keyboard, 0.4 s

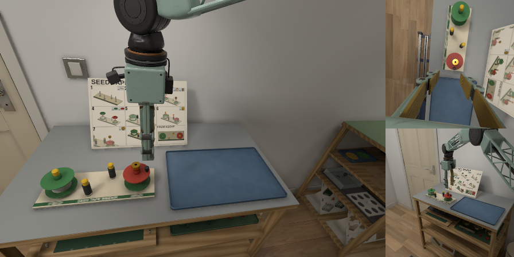R -95 352 417, -2 100 1, -16 -1 99, 70. Base. Camera 560, 6 56 83, 99 -10 0

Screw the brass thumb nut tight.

> d15 r19 s4
